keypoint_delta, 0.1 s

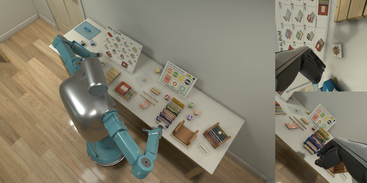R 172 1466 487, 0 100 0, 61 0 79, 11, tips 15 33 125, 22 60 126, 4 60 125. L -382 1550 1237, -45 79 43, -78 -12 -61, 0, tips 21 -44 81, 17 -48 125, 6 -43 74. Base. Camera 2438, 1 87 49, 100 -1 0

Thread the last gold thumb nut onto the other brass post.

R500500500497500496503500504t500499500i500500500m500500500 L491503518493501488489499493t501500500i500500500m500500500
